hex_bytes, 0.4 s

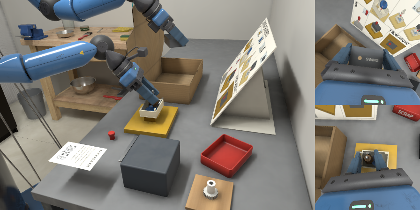R -33 358 710, 65 76 -3, -5 0 -100, 39. L 66 209 861, 66 74 13, 20 0 -98, 87. Base. Camera 447, -3 48 88, 100 6 0

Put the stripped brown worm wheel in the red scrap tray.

803801803814807811F858008008008008008002D7800800800
